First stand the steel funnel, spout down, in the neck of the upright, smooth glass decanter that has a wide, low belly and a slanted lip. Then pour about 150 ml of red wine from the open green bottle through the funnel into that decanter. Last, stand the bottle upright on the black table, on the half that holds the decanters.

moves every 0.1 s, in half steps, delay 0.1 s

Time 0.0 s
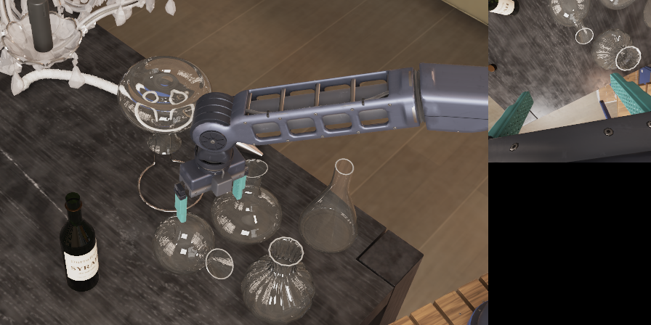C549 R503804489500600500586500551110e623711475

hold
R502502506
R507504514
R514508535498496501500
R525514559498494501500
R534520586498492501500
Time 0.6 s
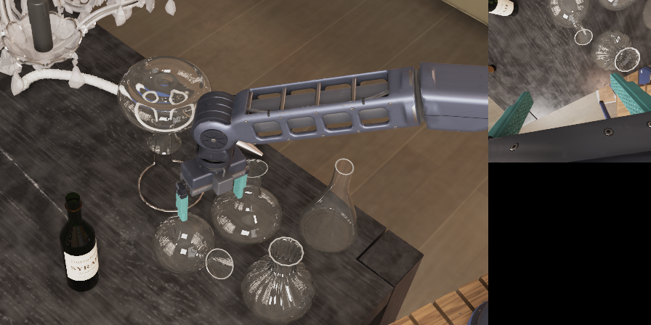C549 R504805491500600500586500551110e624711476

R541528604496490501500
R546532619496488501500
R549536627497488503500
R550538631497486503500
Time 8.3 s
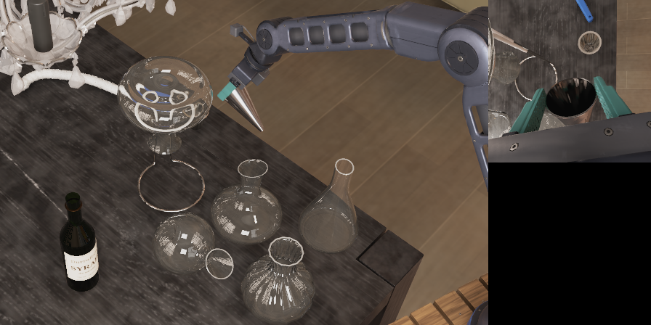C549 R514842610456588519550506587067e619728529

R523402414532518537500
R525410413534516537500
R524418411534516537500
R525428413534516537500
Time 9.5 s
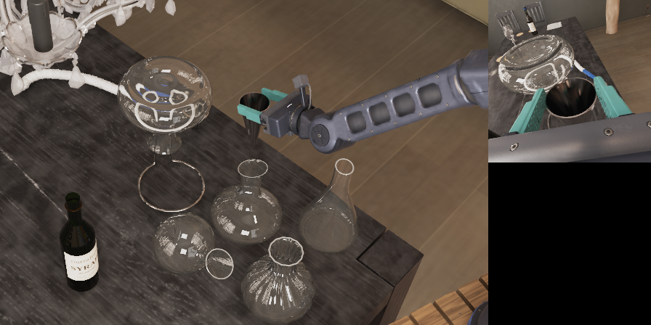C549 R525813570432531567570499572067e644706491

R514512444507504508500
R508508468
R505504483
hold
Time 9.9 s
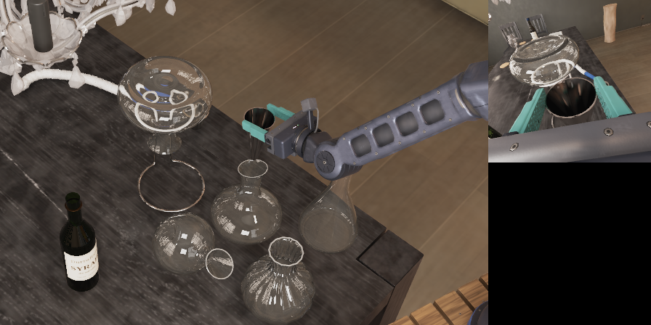C549 R528814562432525569571500570067e644706488

hold
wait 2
R500510500
R498526501
R498554501
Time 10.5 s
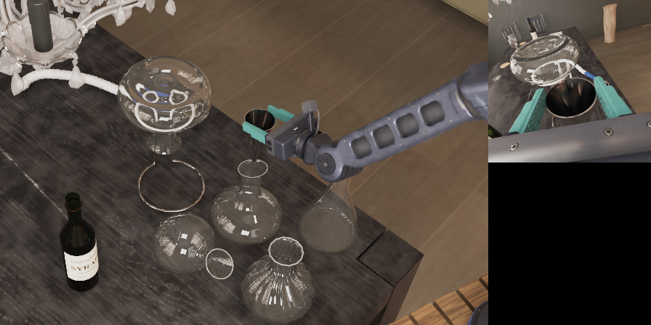C549 R528815561432525569571500570067e643706488

R498578501e446524551
R500602500497500499500
R500610500
R500608500497500497500
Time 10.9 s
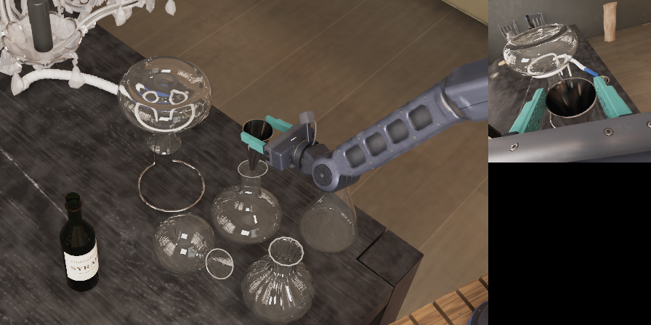C549 R528825561432525569571500570067e636709494

R500596500
R500576500
R500556500
R500544500
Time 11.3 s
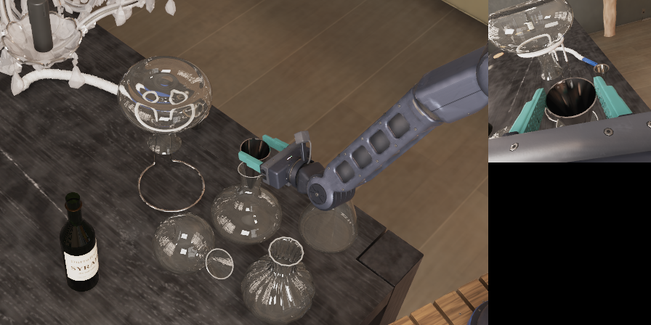C549 R528840561432527569571500570067e625715503

R499536498
R500534500
R500528500500500500525
R500520500
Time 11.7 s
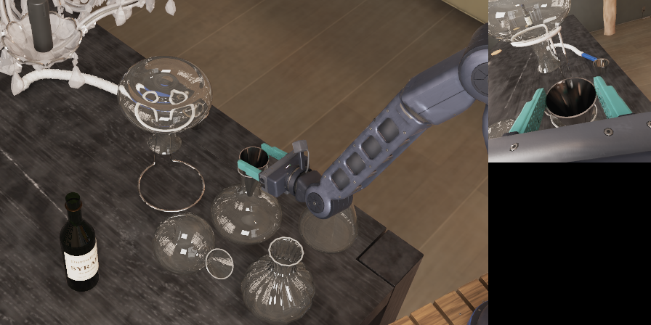C549 R528847561432527569571500570067e620718507

R500510500
hold
hold
hold
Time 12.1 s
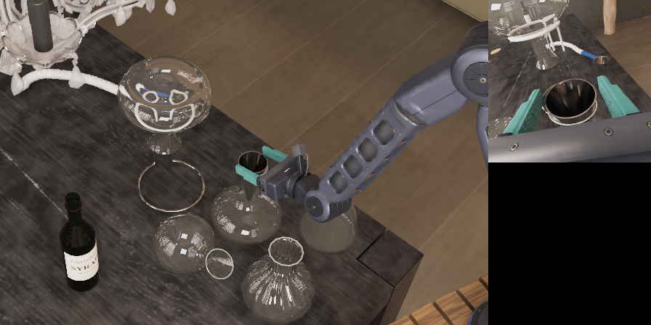C549 R528849561432527569571500570088e618720508

hold
hold
R502490499500500500518
R503474497
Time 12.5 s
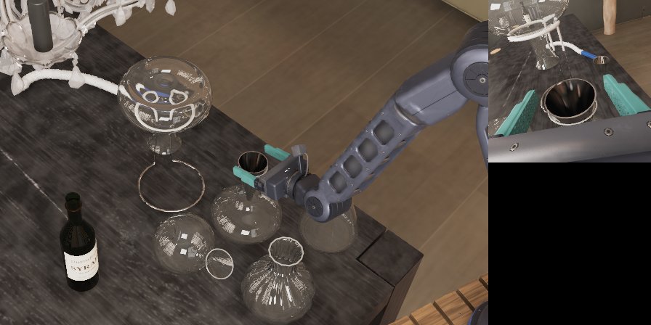C549 R528850561433527569571500570102e618720508

R508448493
R507424485
R494410466499498498500
R475408445497496497500
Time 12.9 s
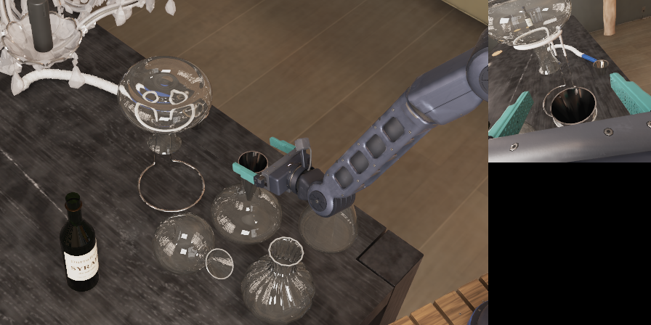C549 R529842560432527569571500570110e623716504

R449426420496494495500
R430446402494492496500
R414470388494492494500
R408486384494490494500
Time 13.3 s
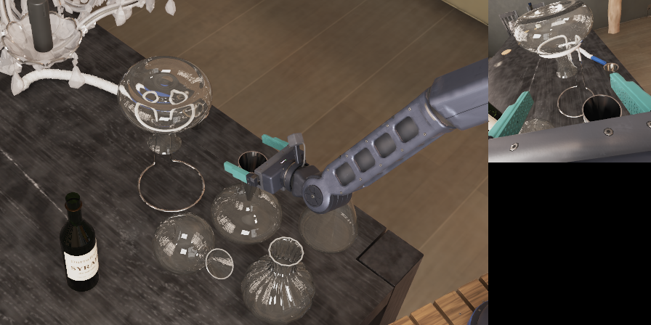C549 R521831548431530566569500572110e631710494

R403498381
R406508383496492495500
R405518385496492495500
R405526387496492495500
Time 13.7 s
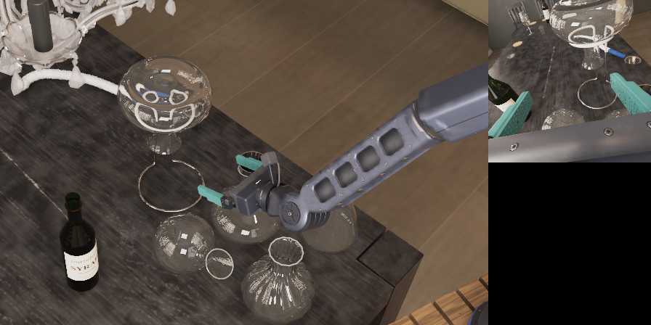C549 R507830530429533562566500575110e626711489

R403538392
R400546397497494497500
R400556402e399552502
R400562408497496497500
